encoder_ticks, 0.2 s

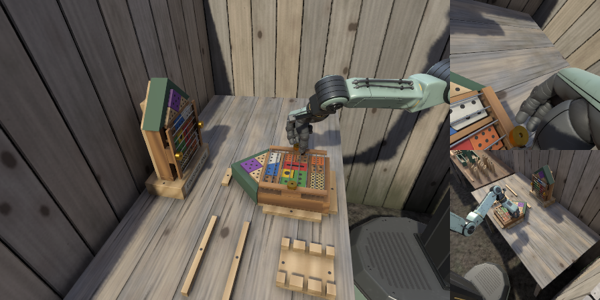R joints -16 13 88 -37 -99 82, 584 25 115, -2 1 -100, 31 -95 -1, 34, tips 20 29 149, 30 83 150, 8 83 150, -14 49 80. Torso joints 831. Base. Camera 698 751 637, 15 -79 -59, -99 -11 -10
1861,2196,3051,1631,924,2975,34,20,29,149,30,83,150,8,83,150,-14,49,80,831,0,0,2048

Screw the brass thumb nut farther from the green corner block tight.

1883,2132,3137,1675,1046,2767,34,20,30,149,30,83,150,8,82,150,-14,49,80,831,0,0,2048
